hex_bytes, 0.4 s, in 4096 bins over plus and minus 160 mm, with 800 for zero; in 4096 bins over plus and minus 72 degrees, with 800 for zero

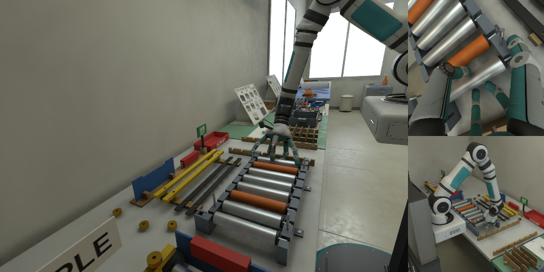R 259 371 751, -32 82 -48, 42 57 70, 39, tips 0 -29 146, 89 -29 145, 15 21 146, -16 22 145, -89 -29 145. Base. Camera 421, -2 31 95, 100 8 0

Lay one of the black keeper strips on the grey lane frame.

8C257461B7AA7F970FBA58007EF8008EF7B676981C82C80F7F781880D71A7AA76C800800800
